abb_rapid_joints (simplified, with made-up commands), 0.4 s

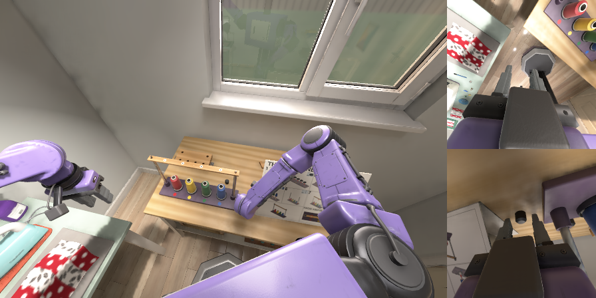R joints 89 35 35 120 -124 -83 -7, 380 -234 29, 41 -30 -86, 59 81 0, 44. L joints 161 49 18 122 -37 -78 56, 420 283 329, 0 0 -100, -9 -100 0, 40. Torso joints 831. Base. Camera 125 -24 784, 62 -21 -76, -31 -95 0
T_ROB_R: MoveAbsJ [89.0,34.6,35.2,120.1,-124.0,-83.0,-6.5], v10, fine, tool0;
T_ROB_R: g_MoveTo 43.7;
T_ROB_L: MoveAbsJ [160.5,49.4,18.0,122.4,-37.4,-77.6,56.1], v10, fine, tool0;
T_ROB_L: g_MoveTo 39.9;
Set_torso [830.9];
Set_base [0.0,0.0,0.0];

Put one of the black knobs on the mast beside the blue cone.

T_ROB_R: MoveAbsJ [87.6,34.1,35.3,118.7,-125.0,-82.4,-6.4], v30, fine, tool0;
T_ROB_L: MoveAbsJ [160.5,49.4,18.0,122.3,-37.3,-77.7,56.0], v10, fine, tool0;
